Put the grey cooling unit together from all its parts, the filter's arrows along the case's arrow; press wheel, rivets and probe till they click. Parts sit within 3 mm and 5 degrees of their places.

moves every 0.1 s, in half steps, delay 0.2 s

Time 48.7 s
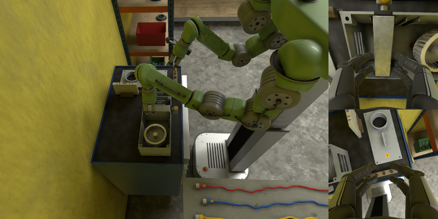C557 R509688452461591511526499597029t518478646i518522646m482523646r482478646e597673448 L481706390500600501494501400047t518531646i518469646m482469646r482532646e549668365

R449500487500496491500r500499500 L503476469495558507500
R420504480499492485500e393492492 L501480465495562507500
R401508474498490480500 L502484462495562507500
R391506471498488480500 L501486461493562508500e519502481
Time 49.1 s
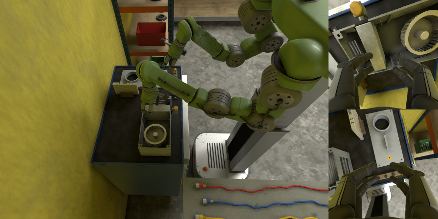C557 R501688449465593510524498597029t518477646i518522646m482523646r482477646e589674448 L481699384495600500461498408047t518531646i518469646m482469646r482532646e552661363

R390506469497488481500 L501486461493562508500e515512482
R392508470497488481500 L504488461490562508500e514516483
R392510470496488480500 L506488460490562508500e515512482
R391512471494488481500 L504488461490560508500e515508482
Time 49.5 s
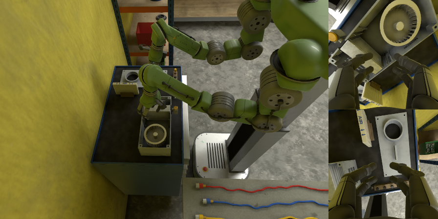C557 R479690443479597507516497599029t518477646i518522646m482523646r482477646e564666446 L480696375489599499425491434047t518531646i518469646m482469646r482532646e556662359

R393516472495488482500 L502490462488560507500
R401522474496488484500 L502494462487560505500
R420526480496490489500 L504492461487560505500
R441532484496492493500 L506492460486560508500
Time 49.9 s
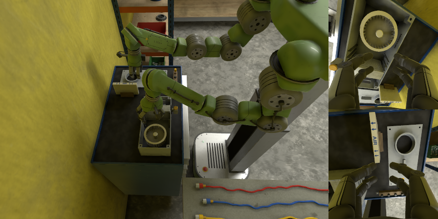C557 R457693437494600503507498600029t518477646i518522646m482523646r482477646e537654443 L480694367483598498405483473047t518531646i518469646m482469646r482532646e560663356

R466534491496496497500 L506490460484560509500
R487530498 L506492460483560507500
R499520503 L504492461482560505500
R502508504 L503492460482560505500
